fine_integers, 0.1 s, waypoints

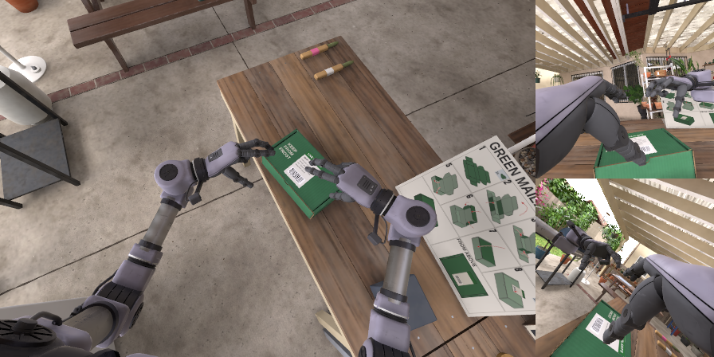R 475 -52 202, 23 63 -74, 25 70 67, 96, tips 15 -12 123, 26 105 124, 5 106 126, -11 40 66, -27 37 59. L 459 120 204, 22 -81 -55, -68 28 -68, 96, tips 15 12 123, 26 -106 124, 5 -106 126, -11 -40 66, -27 -37 59. Base. Camera 213 17 811, 34 11 -93, 31 -95 0
47524,-5188,20172,4882,27759,10657,9600,1538,-1205,12297,2592,10548,12442,500,10638,12552,-1127,3977,6640,-2701,3745,5942,45887,11989,20424,11276,-23698,13920,9600,1460,1191,12299,2594,-10564,12436,500,-10637,12565,-1128,-3976,6590,-2699,-3735,5930,0,0,0

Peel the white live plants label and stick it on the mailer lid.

done
